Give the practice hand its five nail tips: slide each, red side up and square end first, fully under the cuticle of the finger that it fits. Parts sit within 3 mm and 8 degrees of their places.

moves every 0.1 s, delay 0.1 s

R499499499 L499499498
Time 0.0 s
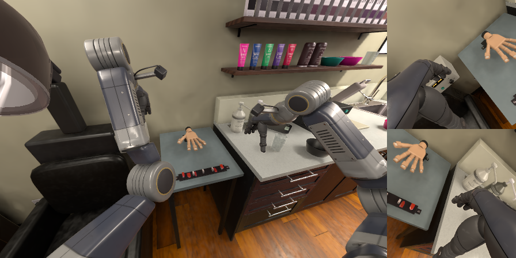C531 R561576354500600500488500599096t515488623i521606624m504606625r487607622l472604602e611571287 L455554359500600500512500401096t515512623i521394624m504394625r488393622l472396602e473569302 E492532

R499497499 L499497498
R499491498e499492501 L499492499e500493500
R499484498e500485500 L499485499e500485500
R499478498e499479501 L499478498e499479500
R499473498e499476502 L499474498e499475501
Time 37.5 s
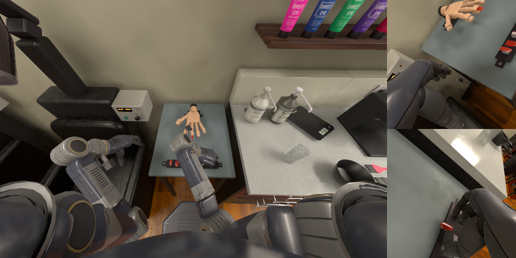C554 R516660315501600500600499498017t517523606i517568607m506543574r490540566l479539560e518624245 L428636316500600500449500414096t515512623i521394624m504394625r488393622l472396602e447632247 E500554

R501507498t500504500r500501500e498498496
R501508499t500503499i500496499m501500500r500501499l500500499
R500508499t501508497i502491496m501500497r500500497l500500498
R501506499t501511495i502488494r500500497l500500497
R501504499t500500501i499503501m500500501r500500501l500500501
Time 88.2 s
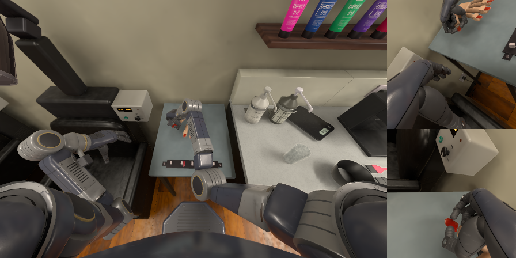C554 R472648363495600495426500567006t517532607i518560608m506545563r490543556l478542551e512612276 L418626315500600500447500415096t515512623i521394624m504394625r488393622l472396602e433630254 E500554

hold
hold
hold
R501500500
R502500501499501500500
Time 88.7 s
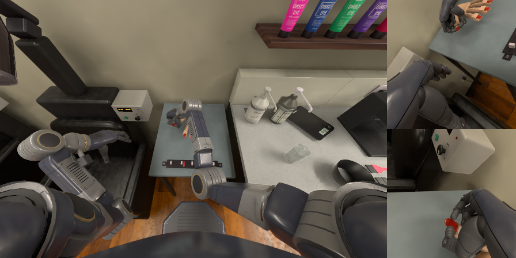C554 R472648364496600496427500568006t517532607i518560608m506545563r490543556l478542551e512611277 L418626315500600500447500415096t515512623i521394624m504394625r488393622l472396602e433630254 E500554

R504501502
R505501503
R505501504
R505500504
R505500503
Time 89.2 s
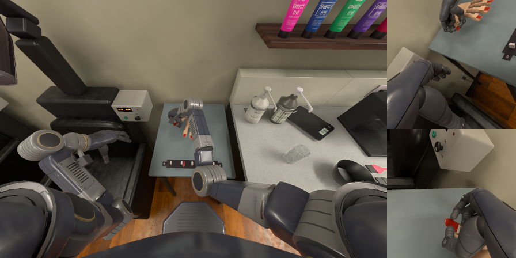C554 R474649366496600495427500569006t517532607i518560608m506545563r490543556l478542551e512611278 L418626315500600500447500415096t515512623i521394624m504394625r488393622l472396602e433630254 E500554

R505500503
R504500502
R504499502
R503499501500500500500
hold
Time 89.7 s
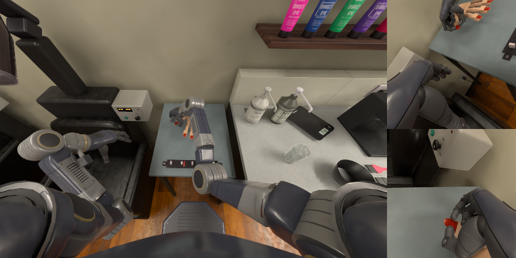C554 R476649368496600495427500569006t518532607i518560608m506545563r490543556l478542551e513610280 L418626315500600500447500415096t515512623i521394624m504394625r488393622l472396602e433630254 E500554

R502500500
hold
Rt500504498i501495498
Rt500501499i500498499
Rt500499500i500501500
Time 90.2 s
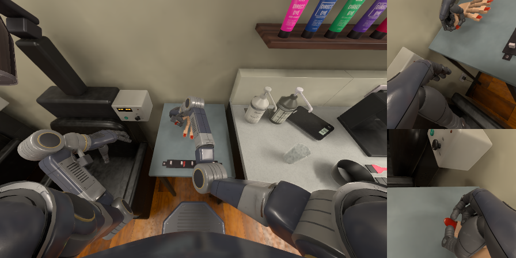C554 R476649368496600495427500569006t518532607i518560608m506545563r490543556l478542551e513610280 L418626315500600500447500415096t515512623i521394624m504394625r488393622l472396602e433630254 E500554

Rt500497501i500502500
Rt499496502i499504500
Rt500498500
Ri500502500
hold
hold
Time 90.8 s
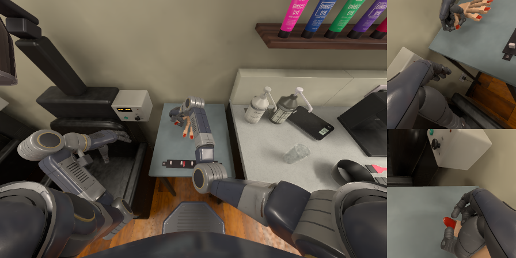C554 R476649368496600495427501569010t518529607i518564608m506545563r490543556l478542551e513610280 L418626315500600500447500415096t515512623i521394624m504394625r488393622l472396602e433630254 E500554

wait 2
R500499498
R499499496501500499500
R497500495502501498500i500501500m500499503r500498502l500499502
R495500494503501498500m500499505r500498504l501498503
R495500495504500498500m500500506l500499502
R497500496503500498500m500500506r500499506l501498503
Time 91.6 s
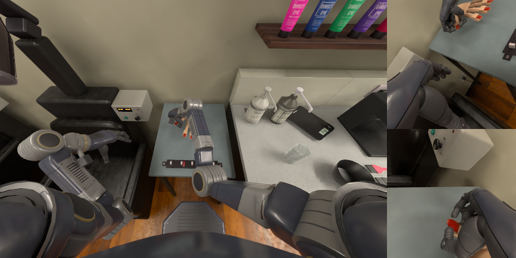C554 R474649366498600498428500569010t518529607i518565608m506544567r490541559l478541553e512612277 L418626315500600500447500415096t515512623i521394624m504394625r488393622l472396602e433630254 E500554

R499500497t499500500m500500505l501498503
Rm500500504r500499504l501498503
Rr500500502l501499502
Rr500500502l500500502
Rt500504500i500495500m500500501r500500502l500501503
